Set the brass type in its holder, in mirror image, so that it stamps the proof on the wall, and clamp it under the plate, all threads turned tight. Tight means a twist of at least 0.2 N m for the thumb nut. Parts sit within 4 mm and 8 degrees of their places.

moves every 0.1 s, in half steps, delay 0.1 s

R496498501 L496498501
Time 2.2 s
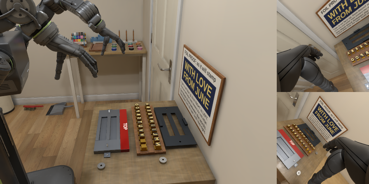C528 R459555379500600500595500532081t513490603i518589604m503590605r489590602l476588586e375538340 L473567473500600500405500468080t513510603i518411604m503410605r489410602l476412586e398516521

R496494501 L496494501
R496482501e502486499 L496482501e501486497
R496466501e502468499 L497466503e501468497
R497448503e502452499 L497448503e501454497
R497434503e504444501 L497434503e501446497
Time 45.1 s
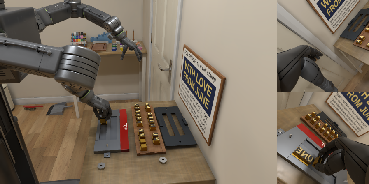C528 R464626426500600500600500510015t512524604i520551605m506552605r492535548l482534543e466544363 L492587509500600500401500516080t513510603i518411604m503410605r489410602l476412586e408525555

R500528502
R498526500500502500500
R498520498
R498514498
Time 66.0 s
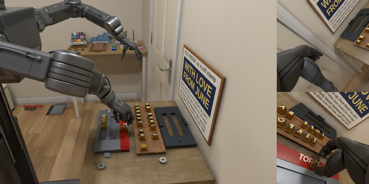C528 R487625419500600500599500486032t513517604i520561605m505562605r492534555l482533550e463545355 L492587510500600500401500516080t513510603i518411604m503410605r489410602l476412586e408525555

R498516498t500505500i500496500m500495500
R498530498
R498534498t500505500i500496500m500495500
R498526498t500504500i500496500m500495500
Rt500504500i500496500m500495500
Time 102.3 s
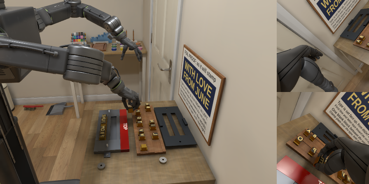C528 R491623442501600500600499510015t513525604i520552605m506553604r492535548l482534543e467545371 L492587510500600500401500516080t513510603i518411604m503410605r489410602l476412586e408525555

R408520494e504490532
R438520494
hold
hold
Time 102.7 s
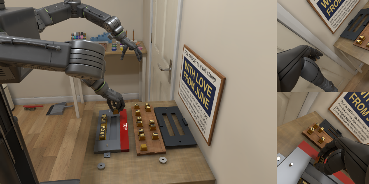C528 R477625441501600500600499509015t513525604i520552605m506553604r492535548l482534543e467543374 L492587510500600500401500516080t513510603i518411604m503410605r489410602l476412586e408525555

R494500498
hold
hold
R496508500504506500500
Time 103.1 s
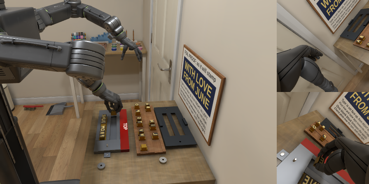C528 R474626441500600500600500509015t513525604i520552605m506553604r492535548l482534543e467544375 L492587509500600500401500516080t513510603i518411604m503410605r489410602l476412586e408525555

R494518500506512500500
R494526500506512500500
R496528500
R498526500
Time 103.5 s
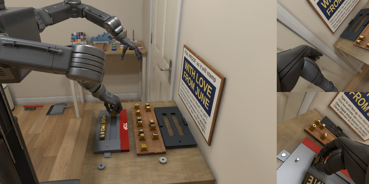C528 R474629441500600503600500504015t513525604i520552605m506553604r492535548l482534543e467546375 L492587510500600500401500516080t513510603i518411604m503410605r489410602l476412586e408525555

R498520500
R498512500
R496506502
hold
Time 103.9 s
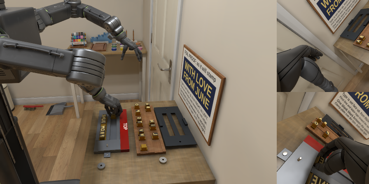C528 R474632442500600503600500504015t513525604i520552605m506553604r492535548l482534543e467550376 L492587510500600500401500516080t513510603i518411604m503410605r489410602l476412586e408525555

hold
hold
Rt502510497i499494498m499496498
Rt501500500i500499500m500499500
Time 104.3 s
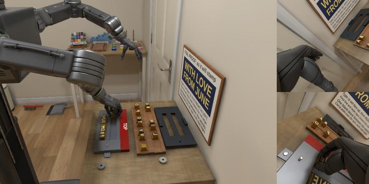C528 R474632442500600503600500504015t512525604i520552605m506553604r492535548l482534543e467550376 L492587509500600500401500516080t513510603i518411604m503410605r489410602l476412586e408525555

Rt500499500i500501500m500501500
Rt500499500i500502500m500502500
Rt500498500i500502500m500502500
Rt500498500i500503500m500503500
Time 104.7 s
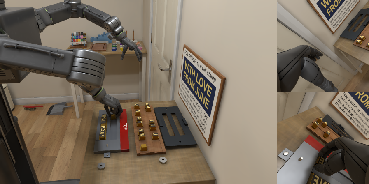C528 R474632442500600503600500504019t512523604i520554606m506555605r492535548l482534543e467550377 L492587510500600500401500516080t513510603i518411604m503410605r489410602l476412586e408525555

Rt500494500i500507500m500506500r500500502l500499502
Rr500499505l501498502
Rl500499504
Rm500501501
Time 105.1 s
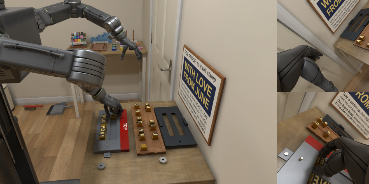C528 R474632442500600503600500504030t512518604i520561606m506561605r492534551l482533545e467550377 L492587510500600500401500516080t513510603i518411604m503410605r489410602l476412586e408525555

R498496498r500500502l500500502
R498490498r500500502l500500501
R498480498l500500501
R498470498r500500502l500500501e504474500
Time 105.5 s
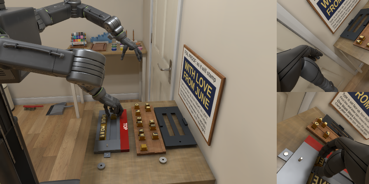C528 R474631442500600503600500504032t512517604i520562606m506562606r492534554l482533548e467550376 L492587510500600500401500516080t513510603i518411604m503410605r489410602l476412586e408525555

R508466488l501500501e504468488
R524468474l501500501
R546476452500498500500l500500501
R568484432498496500500l500500501
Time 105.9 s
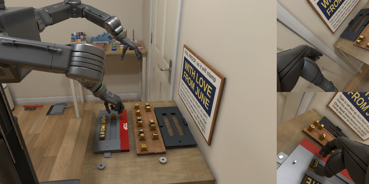C528 R476627440500600503600500504032t512517604i520562606m506561606r492534555l482533549e467546375 L492587510500600500401500516080t513510603i518411604m503410605r489410602l476412586e408525555

R584492416e490470422
R592496408498496500500e488466426
R596498406498496500500e482482422
R596498406496496498500e476498418
